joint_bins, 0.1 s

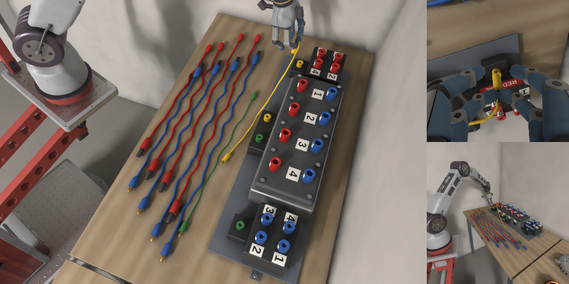R joints 42 39 83 -6 41 -41, 820 -490 127, 18 -26 -95, 98 8 17, 33, tips 18 -24 147, 18 24 146, -18 7 143, -18 -7 143. Torso joints 361. Base. Camera 30 -827 852, 41 34 -85, 64 -77 1

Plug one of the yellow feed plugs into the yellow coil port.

127 130 126 119 127 124 65 128 128 128 128 128 128 128 128 128 128 128 128 128 128 128 128
